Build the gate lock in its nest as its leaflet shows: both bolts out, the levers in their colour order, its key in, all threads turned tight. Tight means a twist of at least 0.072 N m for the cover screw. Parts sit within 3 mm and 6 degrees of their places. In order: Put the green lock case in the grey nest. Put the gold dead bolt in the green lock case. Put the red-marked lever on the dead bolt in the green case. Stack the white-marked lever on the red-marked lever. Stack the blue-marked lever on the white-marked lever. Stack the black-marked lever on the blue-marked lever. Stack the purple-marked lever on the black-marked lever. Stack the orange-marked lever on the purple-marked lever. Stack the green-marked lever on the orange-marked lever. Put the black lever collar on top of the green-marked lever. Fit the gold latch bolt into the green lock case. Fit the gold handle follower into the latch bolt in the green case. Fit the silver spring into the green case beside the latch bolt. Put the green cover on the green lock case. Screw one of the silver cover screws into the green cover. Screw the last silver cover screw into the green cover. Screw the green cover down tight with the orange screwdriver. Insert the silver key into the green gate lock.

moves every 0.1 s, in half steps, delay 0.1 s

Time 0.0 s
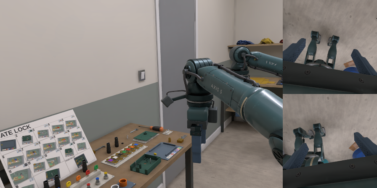C511 R591566475501600500534500594110e661539468 L537570401500600499534501594110e562536333

hold
R500496500 L500496500
R500488500e500488500 L500488500e500488500
R500476500e500474500 L500476500e500474500
R500466500e502462501 L500466500e501462498
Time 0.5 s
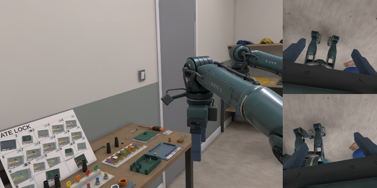C511 R591564475501600500534500594110e661536468 L537567401500600499534501594110e562533333

R500456500e500458500 L500456500e500458500
R500446500e497454497 L500446500e501458504
R500446500e497454497 L500446500e501458504
R500454500e498456499 L500454500e501458502
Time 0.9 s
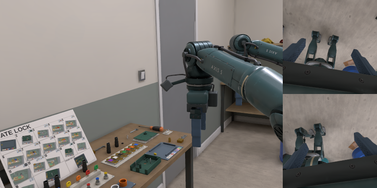C511 R591553475501600500534500594110e660527467 L537556401500600499534501594110e563524334

R500458500e500458500 L500458500e500458500
R500462500e502460501 L500462500e501458498
R500460500e500458500 L500460500e500458500
R500458500e500458500 L500458500e500458500
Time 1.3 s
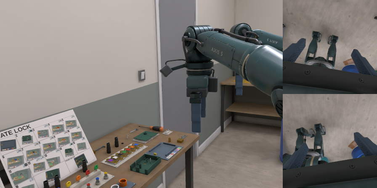C511 R591544475501600500534500594110e660518467 L537548401500600499534501594110e563515334

R500460500e500458500 L500460500e498458499
R500460500e501458502 L500460500e498458499
R500456500e500458500 L500456500e500456500
R500456500e500458500 L500458500e500458500
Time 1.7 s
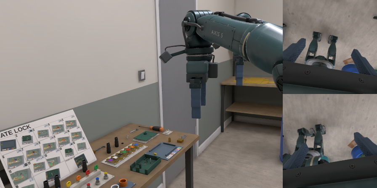C511 R591535475501600500534500594110e660509468 L537539401500600499534501594110e563506334

R500458500e500458500 L500458500e500458500
R500460500e500458500 L500458500e500458500
R500460500e500458500 L500460500e500458500
R500460500e502458501 L500462500e500458500
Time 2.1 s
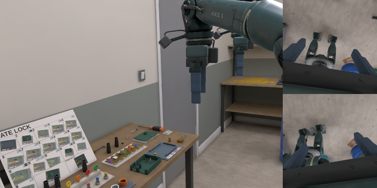C511 R591526475501600500534500594110e660500467 L537530401500600499534501594110e563497334

R500466500e503460503 L500466500e499458496
R500478500e503470503 L500478500e497466495
L500490500e499484498
hold
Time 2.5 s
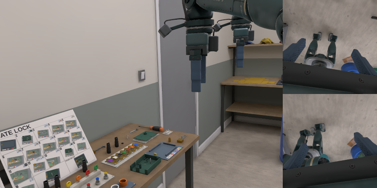C511 R591521475501600500534500594110e661494468 L537525401500600499534501594110e562491333

hold
hold
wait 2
B501499500
B502497499
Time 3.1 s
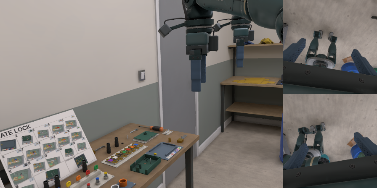C511 R591521475501600500534500594110e661494468 L537525401500600499534501594110e562491333

B504494498
B506491498
B508489497
B509487496
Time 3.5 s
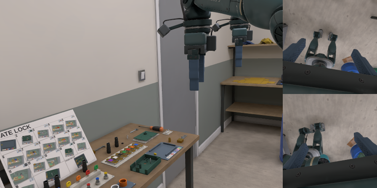C511 R591521479501600500535500594110e660494472 L537525406500600499534501594110e561491338

B511484495
B512481495
B514479495
B516477494
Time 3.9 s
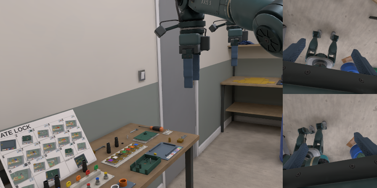C511 R590521489501600500536500593110e660494480 L535525416500600499536501593110e558491348

B517475493
B518473492
B519472492
B521470492
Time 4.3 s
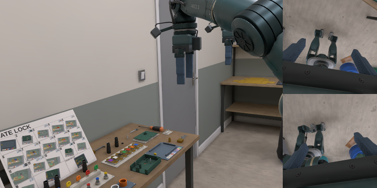C511 R590521503501600500538500592110e659494493 L533525432500600499538501593110e555491363

B522467491
B523466491
B524465490
B525463490
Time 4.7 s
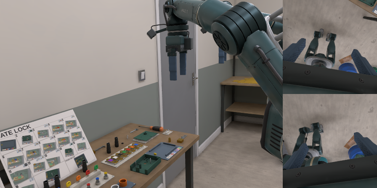C511 R589521521501600500541500591110e658494509 L530525451500600499540501591110e550491381

B526462490
B526461490
B527460489
B527459489
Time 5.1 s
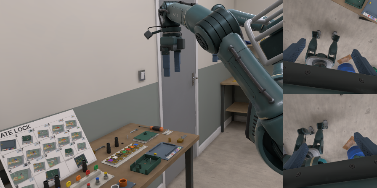C511 R589521541501600500544500590110e658494527 L528525473500600499543501590110e546491403

B528459489
B528459488
B528459488
B528458488
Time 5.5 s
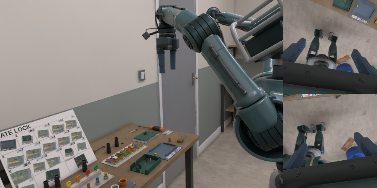C511 R590521563501600500547500588110e658494547 L527525497500600499546501589110e542491427

B528458489
B528459489
B527459489
B527460489
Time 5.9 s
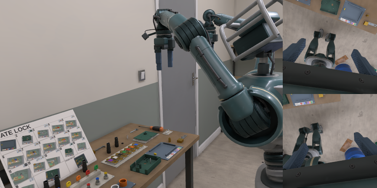C511 R592521585501600500550500587110e659494567 L526525522500600499549501587110e540491450

B527461489
B526462490
B525462490
B524463490
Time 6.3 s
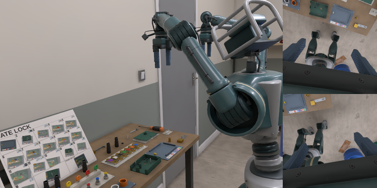C511 R594521606501600500552500585110e661494585 L526525544500600499552501586110e538491473

B524465490
B523467491
B522468491
B520470492
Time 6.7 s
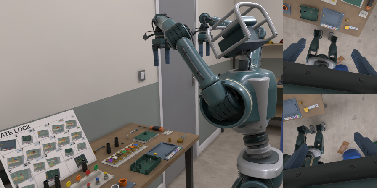C511 R596521624501600500555500584110e663494601 L527525564500600499554501584110e536491492

B519472492
B517474493
B516476493
B515478494
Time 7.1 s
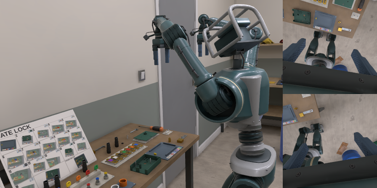C511 R599521638501600500556500583110e665494613 L528525579500600499556501583110e536491507

B514481495
B512483496
B510485496
B508487496
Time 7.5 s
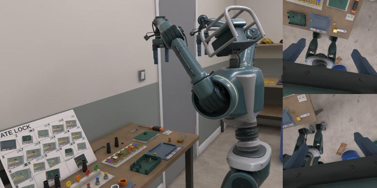C511 R600521647501600500557500582110e666494622 L529525590500600499557501582110e535491517

B507490497
B505493498
B503496499
hold
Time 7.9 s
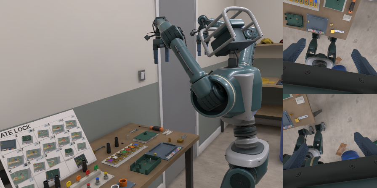C511 R601521651501600499558500581110e666494625 L529525594500600499558501582110e535491522

hold
hold
hold
hold
L490538476500514500500
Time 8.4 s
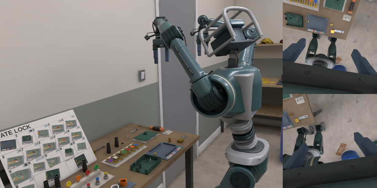C511 R601521651501600500558500581110e666494625 L530525594500600499558501582110e535491522

L478576450500530500500
L471594438500538500500e443510422
L473594439500538500500e447516427
L477592442500536500500e450522434
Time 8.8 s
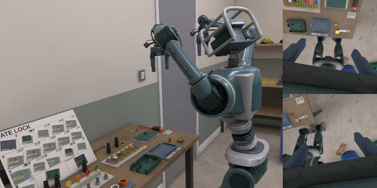C511 R601521651501600500558500581110e666494625 L525540584499600500573501568110e524493508

L475594441500536500500e449530438
L473592441500536500500e454534442
L473592441500536500500e457538445
L475592441500536500500e459542447
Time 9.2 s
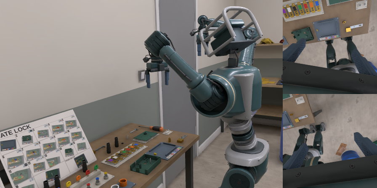C511 R601521651501600500558500581110e666494625 L520560572499600500589501546110e514500495

L475592441500536500500e460544448
L473592441500536500500e466546449
L473592439498536499500e468550450
L475592439498536499500e472552451
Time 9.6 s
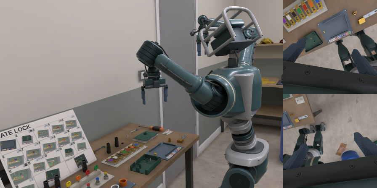C511 R601521651501600500558500581110e666494625 L514580559500600500598500520110e507510484

L475592441500536500500e471564448
L473594441499536502500e470578444
L473592441499536502500e473590441
L473592439500536500500e485582442
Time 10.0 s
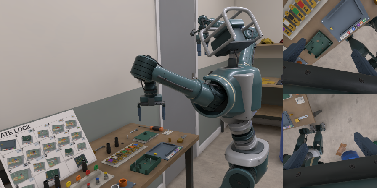C511 R601521651500600500558500581110e666494625 L509600546500600500600500493110e501526472

L473592439500536500500e495578445
L473592441499536502500e501580444
L473592441499536502500e507576444
L473590441500536500500e514564450
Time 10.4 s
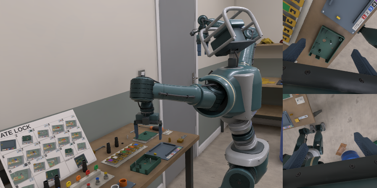C511 R601521651500600500558500581110e666494625 L503620533500600500594500466110e501543460

L476586444500534500500e516552457
L485556463499522502500e511532474
L494520486
hold
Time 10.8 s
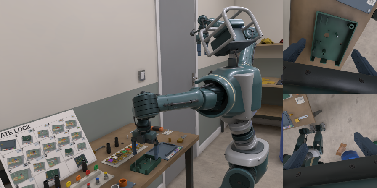C511 R601521651501600500558500581110e666494625 L499634524500600500586500449110e503550454

hold
L504504501
L508514502499500498500
L508530502
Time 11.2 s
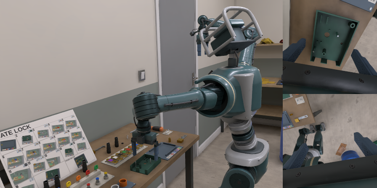C511 R601521651501600500558500581110e666494625 L500635524500600500586500449110e503550455

L502540501500500500500
L500532500e496520505
L498516499e498518499
Le501510498
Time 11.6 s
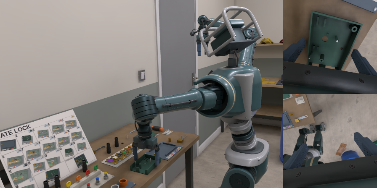C511 R601521651501600500558500581110e666494625 L501641524500600500586500449110e502554456

L500500500
hold
hold
L500500500500500500460
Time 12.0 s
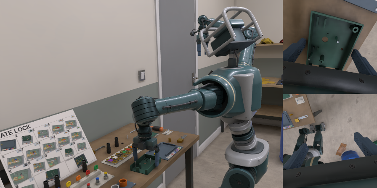C511 R601521651501600500558500581110e666494625 L501641524500600500586500449110e502554456

L500500500500500500460
L500500500500500500460
L500500500500500500460
L500498500500500500490
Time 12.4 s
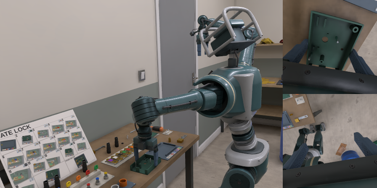C511 R601521651501600500558500581110e666494625 L501641524500600500586500449096e502554456

L500488500500500500490
L501470502500500500490
L510444517
L521428535500502500500
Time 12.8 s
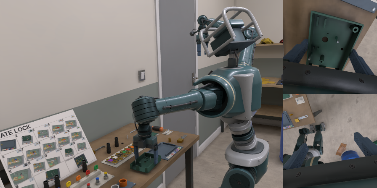C511 R601521651501600500558500581110e666494625 L501636525500600500586500449096e502552455

L541444561500504500500
L556472584500504500500
L563490594500504500500e462492608
L563494594500506500500e470494616
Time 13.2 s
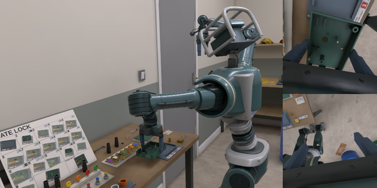C511 R601521651501600500558500581110e666494625 L512629541500600499585499447096e496550471

L563496594e479494621
L562502592502504499500e489500615
L552520576502504499500
L538536556
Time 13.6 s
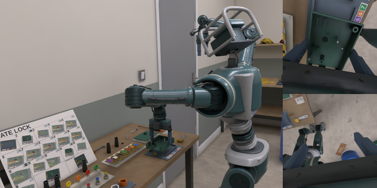C511 R601521651501600500558500581110e666494625 L524631560500600500583499444096e493550495

L521526529500502500500
L506508510
hold
hold
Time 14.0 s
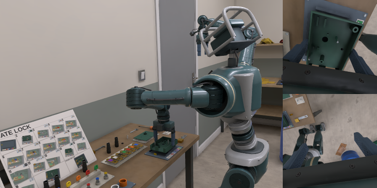C511 R601521651501600500558500581110e666494625 L527634563500600500582499443096e493553501

hold
hold
L499508504502500501500
L498516508
L498512506
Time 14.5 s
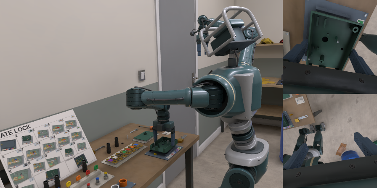C511 R601521651501600500558500581110e666494625 L527636564500600500582500443096e493554502

hold
hold
hold
L496498501500502500500
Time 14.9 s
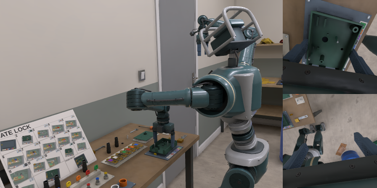C511 R601521651501600500558500581110e666494625 L526637564500600500582500443096e493555502

L493500504
L495498505
hold
L500496500
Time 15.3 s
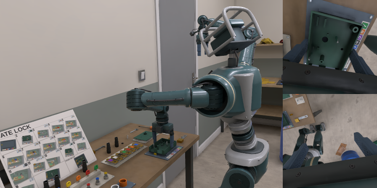C511 R601521651501600500558500581110e666494625 L525638565500600500582500442096e493555502

hold
L500498500
L500502500
L500504500
L500504500
hold
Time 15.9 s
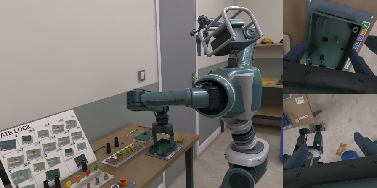C511 R601521651501600500558500581110e666494625 L525639565500600500582500442096e493556502

hold
hold
L500498500
L500502500
L500506500
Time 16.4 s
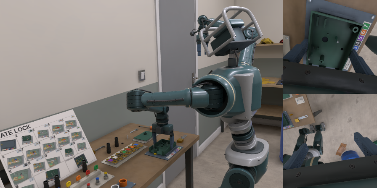C511 R601521651501600500558500581110e666494625 L525640565500600500582500442096e493556502

L500506500
hold
hold
hold
L500502500500500500510
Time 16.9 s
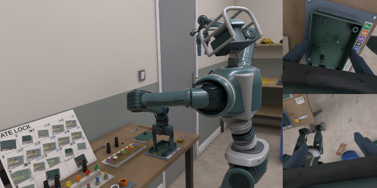C511 R601521651501600500558500581110e666494625 L525640565500600500582500442096e493557503

hold
hold
hold
L502486501
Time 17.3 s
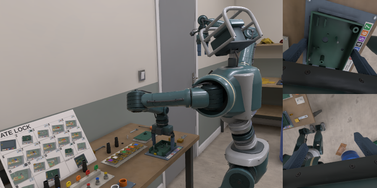C511 R601521651501600500558500581110e666494626 L525641565500600500582500442106e493557503

L502462501
Re500502500 L515452514e501470513
L541462538500498500500e508478548
L566478562500496500460e518496584
